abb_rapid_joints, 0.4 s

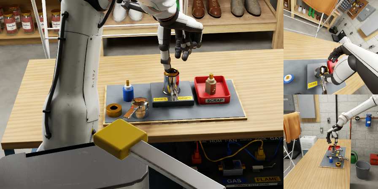R joints 34 18 102 -26 30 19, 599 -377 148, 0 0 -100, 68 -73 0, 63, tips 21 24 177, 34 109 178, 9 108 178, -14 57 93, -31 55 84. Torso joints 503. Camera -642 7 858, 82 -18 -54, -24 -97 -3
MoveAbsJ [34.2,17.9,101.5,-25.7,29.7,19.3], vmax, fine, tool0;
g_MoveTo 62.8;
Set_thumb [21.4,24.3,176.7];
Set_index [33.8,108.5,178.0];
Set_middle [8.6,108.2,178.2];
Set_ring [-14.0,57.3,93.5];
Set_little [-30.6,55.5,84.1];
Set_torso [502.8];

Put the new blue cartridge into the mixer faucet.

MoveAbsJ [24.5,18.0,101.4,-52.4,45.6,57.3], vmax, fine, tool0;
g_MoveTo 62.7;
Set_thumb [21.4,23.8,176.6];
Set_index [33.8,108.6,178.0];
Set_middle [8.6,107.9,178.2];
Set_ring [-14.1,57.5,93.2];
Set_little [-29.9,55.6,83.8];
